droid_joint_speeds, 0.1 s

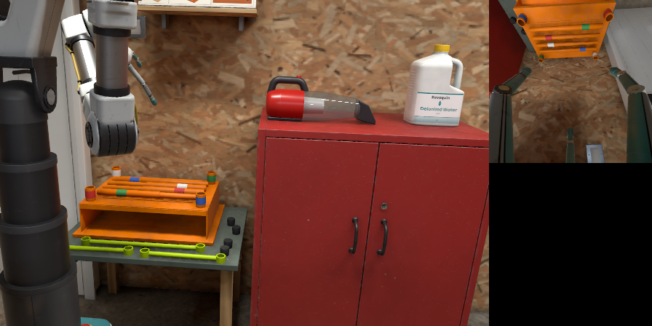R joints 2 -2 -37 131 -27 -92 -32, 518 -67 1001, 74 0 -67, 37 84 40, 175, tips 0 -96 200, 83 48 200, -83 48 200. Torso joints 446. Base. Camera -821 -520 1154, 96 6 -28, 7 -100 3

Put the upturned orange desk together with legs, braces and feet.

[-0.06, 0.04, 0.00, -0.03, 0.00, 0.09, 0.04, 0.00, 0.000, 0.000, 0.000, 0.000, 0.000, 0.000, 0.000, 0.000, 0.000, 0.000, 0.000, 0.000, 0.00]
